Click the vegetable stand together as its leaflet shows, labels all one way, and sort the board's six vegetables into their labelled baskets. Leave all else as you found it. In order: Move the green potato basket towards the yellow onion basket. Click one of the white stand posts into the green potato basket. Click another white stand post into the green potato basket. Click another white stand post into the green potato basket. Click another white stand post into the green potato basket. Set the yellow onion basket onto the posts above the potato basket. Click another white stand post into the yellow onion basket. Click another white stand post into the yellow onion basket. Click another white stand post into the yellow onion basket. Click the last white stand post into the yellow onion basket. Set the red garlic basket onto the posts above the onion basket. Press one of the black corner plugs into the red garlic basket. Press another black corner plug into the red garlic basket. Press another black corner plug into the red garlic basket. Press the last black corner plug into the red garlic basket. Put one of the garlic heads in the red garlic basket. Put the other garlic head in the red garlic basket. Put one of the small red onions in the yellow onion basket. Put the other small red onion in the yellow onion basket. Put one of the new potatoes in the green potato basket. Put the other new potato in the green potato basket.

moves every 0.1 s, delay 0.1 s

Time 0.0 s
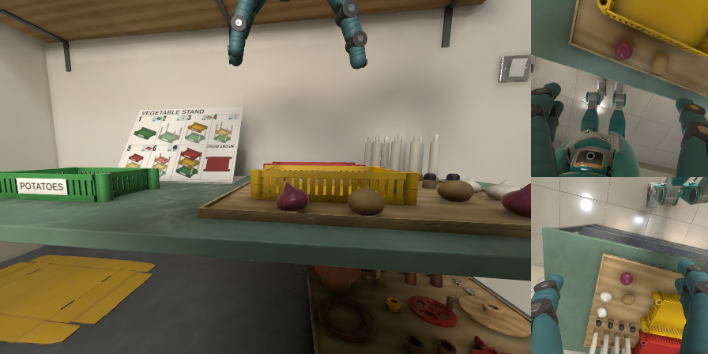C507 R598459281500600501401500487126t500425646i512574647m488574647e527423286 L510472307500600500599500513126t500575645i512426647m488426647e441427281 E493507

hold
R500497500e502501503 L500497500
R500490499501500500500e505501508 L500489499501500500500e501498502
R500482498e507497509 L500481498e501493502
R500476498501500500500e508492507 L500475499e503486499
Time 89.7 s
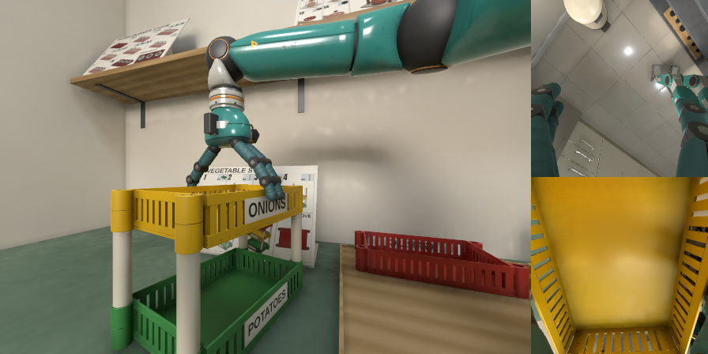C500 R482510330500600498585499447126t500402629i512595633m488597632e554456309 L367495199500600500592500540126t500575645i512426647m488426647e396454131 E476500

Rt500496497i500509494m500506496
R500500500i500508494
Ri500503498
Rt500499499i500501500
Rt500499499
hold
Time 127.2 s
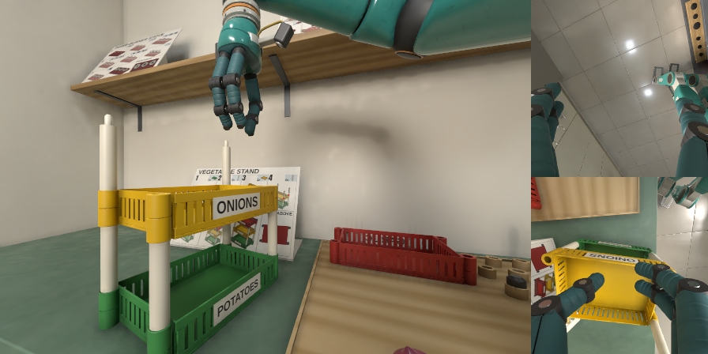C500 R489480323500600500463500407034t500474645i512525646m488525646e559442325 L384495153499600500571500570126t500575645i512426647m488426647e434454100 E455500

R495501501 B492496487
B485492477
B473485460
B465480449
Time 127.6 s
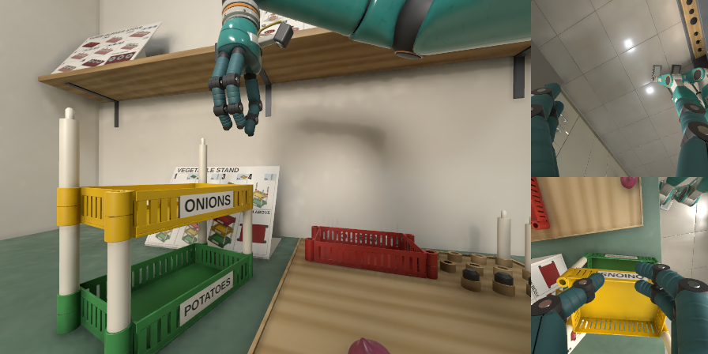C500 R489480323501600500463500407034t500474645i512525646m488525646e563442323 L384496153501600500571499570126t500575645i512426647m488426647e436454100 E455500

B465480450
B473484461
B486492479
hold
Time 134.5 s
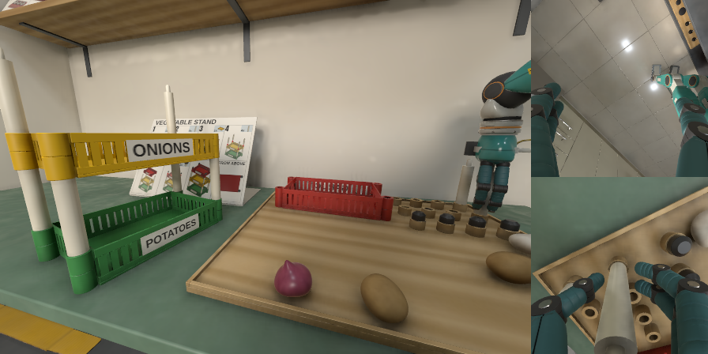C512 R621537354500600500436500423034t500474645i512525646m488525646e623453284 L375489170500600500581500558126t500575645i512426647m488426647e417448110 E464512

Rt500504500i500496500m500496500
Ri500495500
Rt500505500m500496500
Rt500505500i500495500m500496500
Rt500504500i500495500m500496500
Rt500505500i500495500m500496500
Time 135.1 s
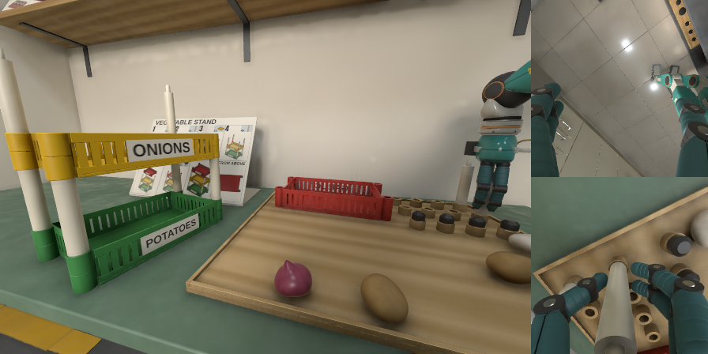C512 R621537354500600500436500423022t500480645i512519647m488520646e623453284 L375489170500600500581500558126t500575645i512426647m488426647e417448110 E464512

Rt500505500i500495500m500496500
Rt500505500i500495500m500496500
Rt500499500i500499500m500496500
Rm500495500
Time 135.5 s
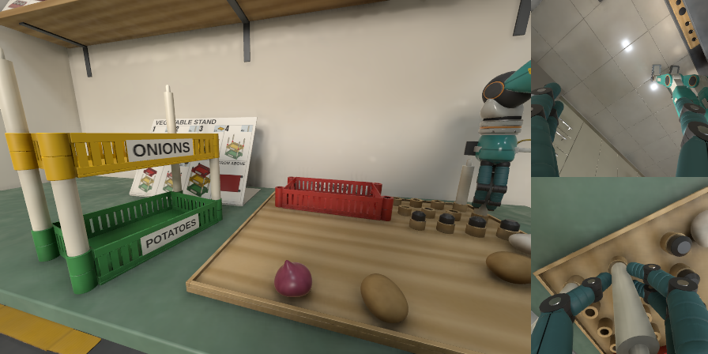C512 R621537354500600500436500423015t500483646i512516647m488516646e623453284 L375489170500600500581500558126t500575645i512426647m488426647e417448110 E464512

Ri500501499m500495500
Rt500507498i500495499m500498499
Rt500518493i500488496m500491496
Rt500519492i500487495m500490495
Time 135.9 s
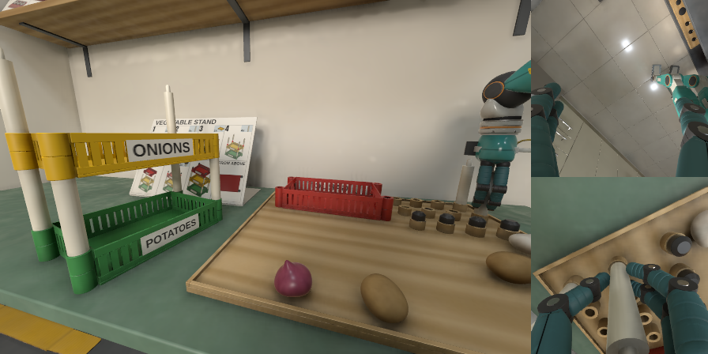C512 R621537354500600500436500423013t500484645i512514647m488514646e623453284 L375489170500600500581500558126t500575645i512426647m488426647e417448110 E464512

R499498500t500519491i500485494m500487494
R496486499t500519491i500484493m500486493e505503494
R489474498m500486494
R470474493
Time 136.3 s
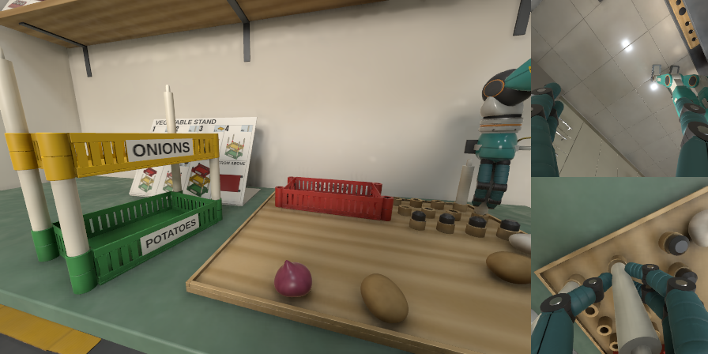C512 R620533354500600501436500423012t500485645i512514646m488513646e624453281 L375489170500600500581500558126t500575645i512426647m488426647e417448110 E464512

R452481488t500521490i500482493m500484493
R442484487t500520491i500483493m500485494
R440485486t500518492i500485494m500486495
R439485486t500521490i500483492m500484493
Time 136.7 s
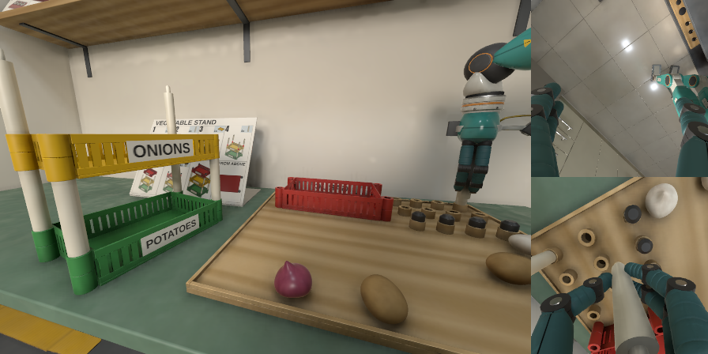C512 R599525349500600501436501423011t500485645i512514646m488513646e625452279 L375490170500600500581500558126t500575645i512426647m488426647e417448110 E464512

R439485485t500523488i500480491m500482492e494501511
R440485486t500526486i500478490m500480490
R440484486500500501500
R439484486t500523488i500480491m500482492
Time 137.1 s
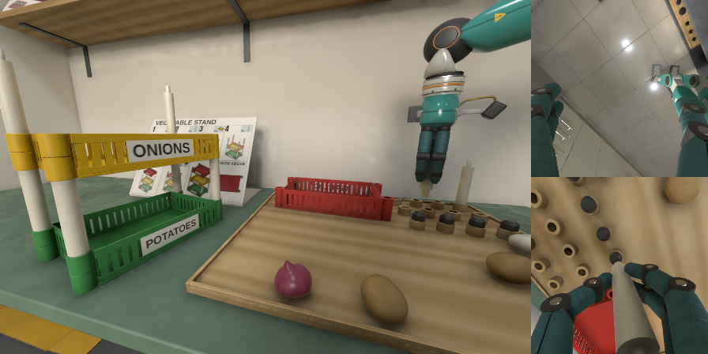C512 R570517341500600501436501423011t500485645i512513646m488513646e621451286 L375489170500600500581500558126t500575645i512426647m488426647e417448110 E464512

R439484486t500519491i500484493m500486494
R440485486t500518492
R440485485i500485493
R440484486
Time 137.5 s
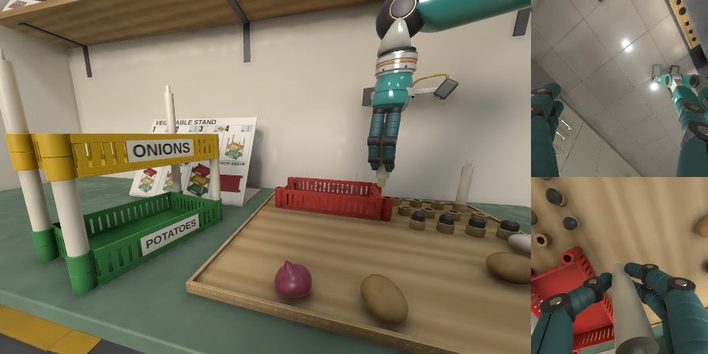C512 R543510335500600500436500423011t500485645i512513646m488513646e609449298 L375489170500600500581500558126t500575645i512426647m488426647e417448110 E464512

R440484486e460488527
R439484486
R439484485
R440485485
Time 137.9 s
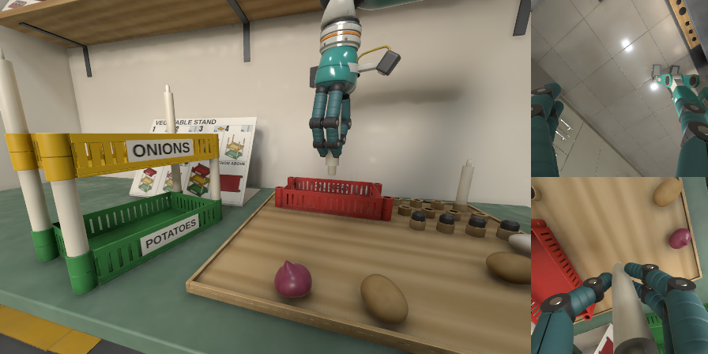C512 R520504329500600500436500423011t500485645i512514646m488513646e590444310 L375489170500600500581500558126t500575645i512426647m488426647e417448110 E464512

R440484486
R440484486e446487511
R440484486501500501500e445487506
R440485486e443489502
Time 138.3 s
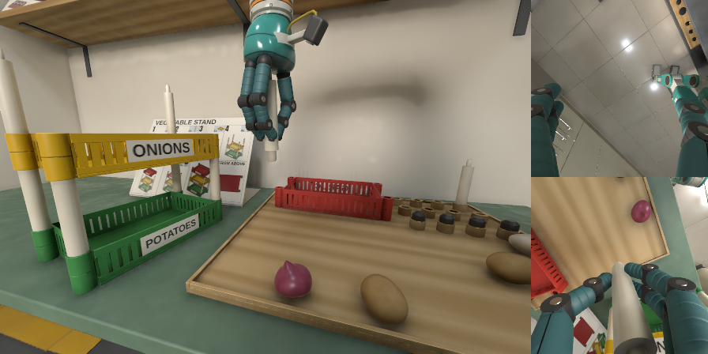C512 R491496321500600500436500423011t500485645i512514646m488513646e566439315 L375489170500600500581500558126t500575645i512426647m488426647e417448110 E464512

R440484485t500519491i500483493
R440485485
R440484486t500518492i500484494
R440485486t500519491i500483493
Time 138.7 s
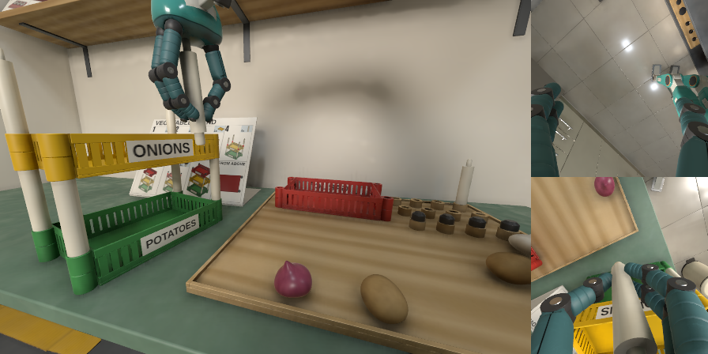C512 R468490315500600500436500423011t500485645i512513646m488513646e539436313 L375489170500600500581500558126t500575645i512426647m488426647e417448110 E464512

R441484486
R446485486t500522490i500481492m500483493
R452487488t500524487i500479490m500481491
R463490491t500525487i500478490
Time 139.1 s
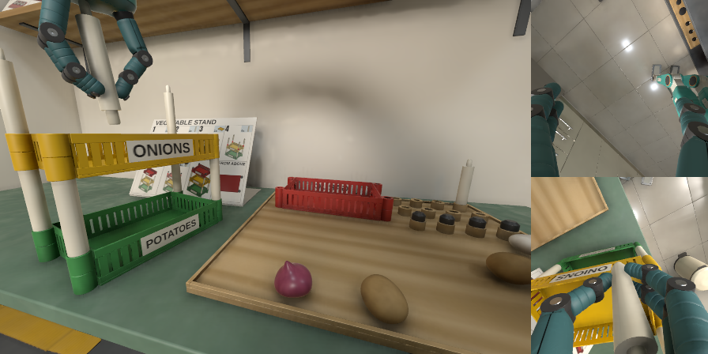C512 R441483308500600500436500423011t500485645i512513646m488513646e515436302 L375489170500600500581500558126t500575645i512426647m488426647e417448110 E464512

R475494494
R488497498t500523489i500480491m500482492
Rt500517492i500484493m500487494
R500499501
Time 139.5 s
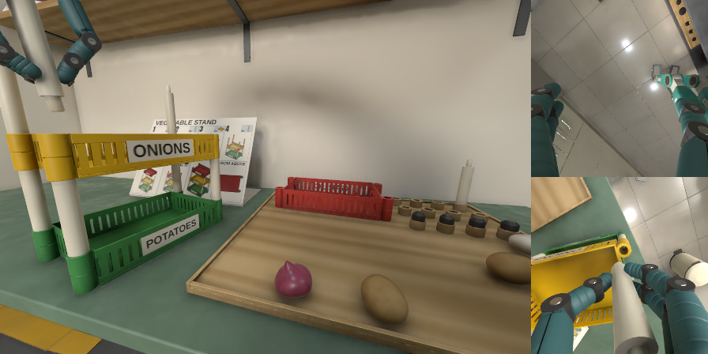C512 R434482306500600500436500423011t500485645i512513646m488513646e507437297 L375489170500600500581500558126t500575645i512426647m488426647e417448110 E464512

hold
R500501499
R503507495497500502500
R506513491494500504500
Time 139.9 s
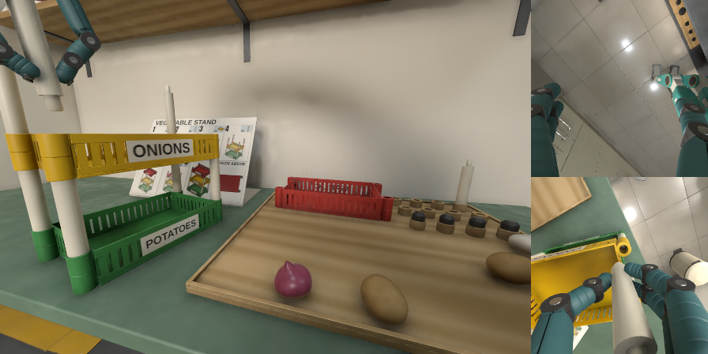C512 R434483306499600499436498423011t500485645i512513646m488513646e509437298 L375490170500600500581500558126t500575645i512426647m488426647e417448110 E464512

R507514492495500503500
R505512495497500502500
R501511497
R500511499
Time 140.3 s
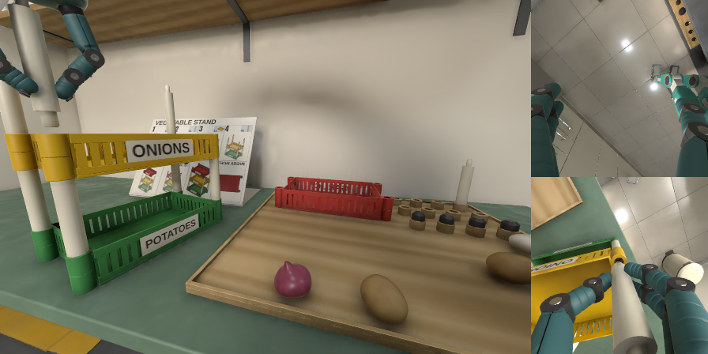C512 R436488303495600493436492423011t500485645i512513646m488513646e514439303 L375489170500600500581500558126t500575645i512426647m488426647e417448110 E464512

R500513500
R500514501
R500515501
R500515500
